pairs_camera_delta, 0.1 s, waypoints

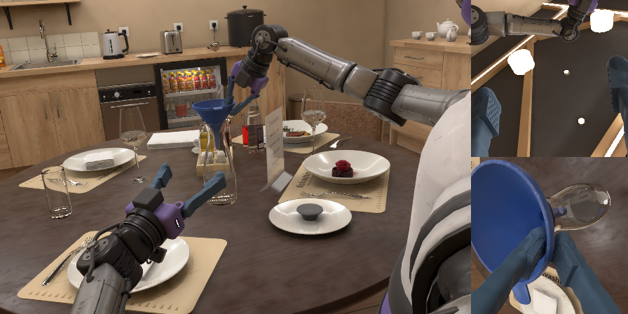R -10 -126 1185, -44 73 53, 78 60 -18, 3. L -75 34 774, 48 -58 67, -85 -11 51, 100. Camera 519, -6 -95 -31

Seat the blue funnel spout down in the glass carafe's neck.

R: position x=+0 y=+0 z=+0 grip=+26 | L: position x=+0 y=+0 z=+0 rotation rx=+0.4 ry=+0.0 rz=+0.0
